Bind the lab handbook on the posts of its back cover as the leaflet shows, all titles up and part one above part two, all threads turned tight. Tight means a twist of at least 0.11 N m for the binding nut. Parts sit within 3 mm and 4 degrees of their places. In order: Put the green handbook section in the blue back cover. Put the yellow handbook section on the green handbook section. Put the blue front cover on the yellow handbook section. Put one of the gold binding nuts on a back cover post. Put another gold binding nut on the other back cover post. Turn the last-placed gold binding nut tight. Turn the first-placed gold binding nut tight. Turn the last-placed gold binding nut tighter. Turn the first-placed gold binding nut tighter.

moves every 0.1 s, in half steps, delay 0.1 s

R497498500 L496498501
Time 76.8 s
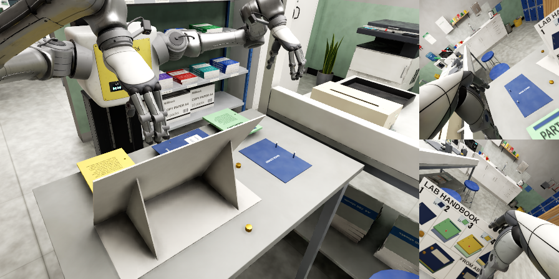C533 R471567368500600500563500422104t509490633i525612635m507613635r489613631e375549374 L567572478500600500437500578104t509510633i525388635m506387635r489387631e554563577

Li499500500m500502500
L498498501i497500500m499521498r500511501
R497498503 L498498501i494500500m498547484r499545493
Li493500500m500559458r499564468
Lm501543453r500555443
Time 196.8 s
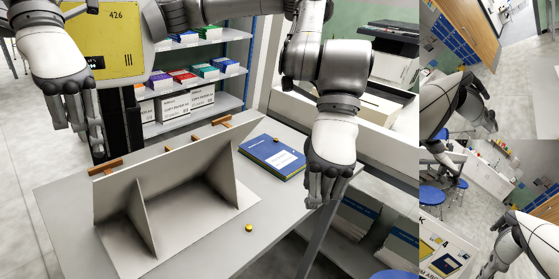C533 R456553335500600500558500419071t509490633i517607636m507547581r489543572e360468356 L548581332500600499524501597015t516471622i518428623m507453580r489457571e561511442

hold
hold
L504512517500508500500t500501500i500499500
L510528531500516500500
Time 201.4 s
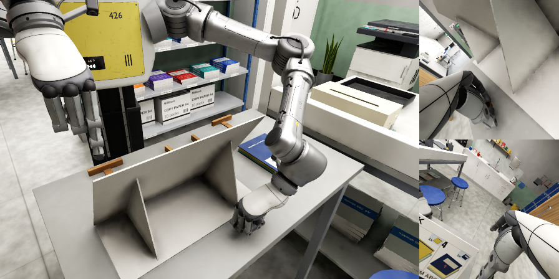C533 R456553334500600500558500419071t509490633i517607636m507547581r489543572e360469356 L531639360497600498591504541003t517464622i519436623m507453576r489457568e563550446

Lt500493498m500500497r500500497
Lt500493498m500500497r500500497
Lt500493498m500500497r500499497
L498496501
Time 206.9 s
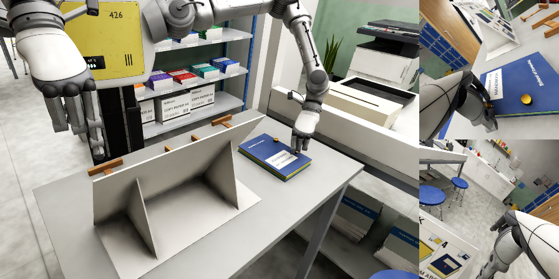C533 R456553334500600500558500419071t509490633i517607636m507547581r489543572e360469356 L582632439499600497544503590013t516470622i518429624m507453577r489456568e566518512

Lr500500503
L498490501m499500502
L498476501
L498464501
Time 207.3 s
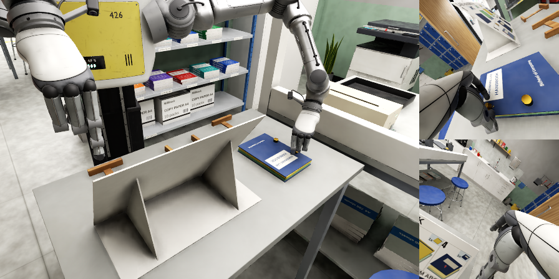C533 R456553334500600500558500419071t509490633i517607636m507547581r489543572e360469356 L582630439499600497544503590014t516470622i518428624m506453580r489456571e565517512

L496458501
L496464501
hold
L498494501
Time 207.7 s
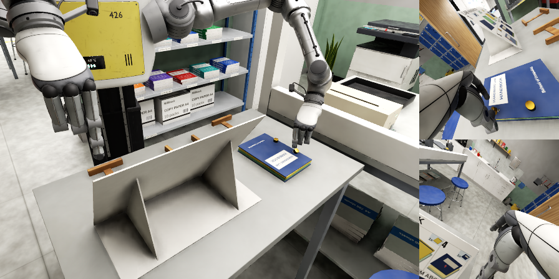C533 R456553334500600500558500419071t509490633i517607636m507547581r489543572e360469356 L582624439499600497544503590014t516470622i518428624m506453580r489456571e564513514

hold
hold
L499498498504504505500t500502500i500499500
L500496497506508508500
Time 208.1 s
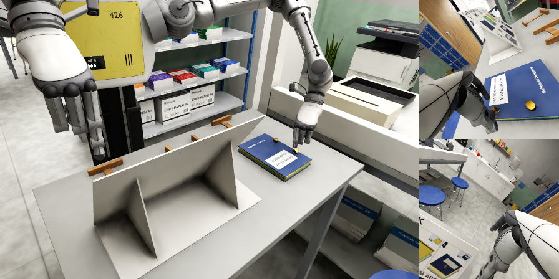C533 R456553334500600500559500419071t509490633i517607636m507547581r489543572e360469356 L582624439499600497544503590014t516471622i518428624m506453580r489456571e564513514

L505496493510512512500
L506498492513516515500
L508500488516518518500
L508500488517520520500
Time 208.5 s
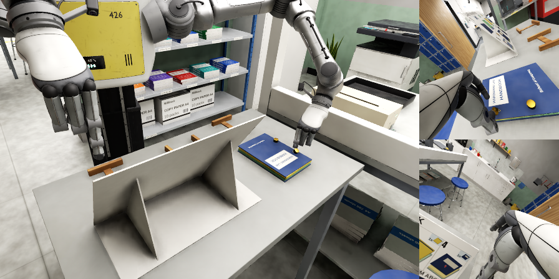C533 R456553334500600500558500419071t509490633i517607636m507547581r489543572e360469356 L583624438489599505552501585016t516472622i518427624m506453580r489456571e566518510

L508498488520522520500
L508498488520522520500
L507498489518520518500
L505498490514518517500e509538434
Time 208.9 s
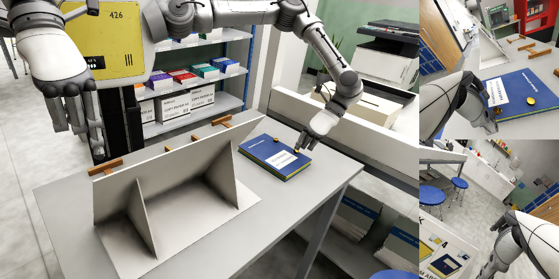C533 R456553334500600500558500419071t509490633i517607636m507547581r489543572e360469356 L585624436477595520565499576016t516472622i518427624m506453580r489456571e570527500

L502498493510514512500
L502498496509510508500
hold
hold
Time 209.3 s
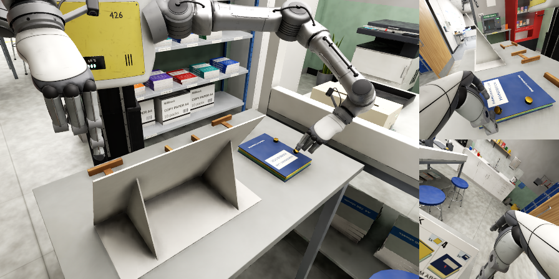C533 R456553334500600500558500419071t509490633i517607636m507547581r489543572e360469356 L586624435471591530571500570016t516472622i518427624m506453580r489456571e571533490

L496498501500500500500
hold
L497500500
L495510504501500502500
